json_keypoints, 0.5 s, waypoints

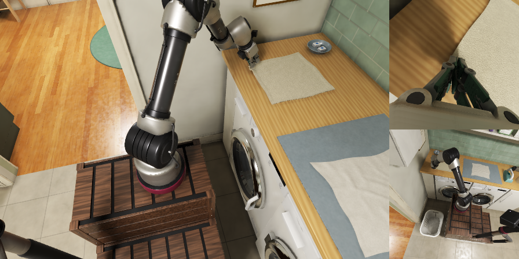R 722 -610 923, 20 -46 -86, -92 -38 -1, 3. Camera -171 -160 1639, 61 -8 -79, -21 -98 -6
{"arm": {"points": [697.7, -554.3, 1026.7, 732.2, -605.7, 923.3, 710.9, -614.4, 923.1]}}

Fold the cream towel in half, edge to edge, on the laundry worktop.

{"arm": {"points": [651.5, -555.0, 1119.0, 675.2, -611.2, 1015.1, 655.7, -615.8, 1015.1]}}
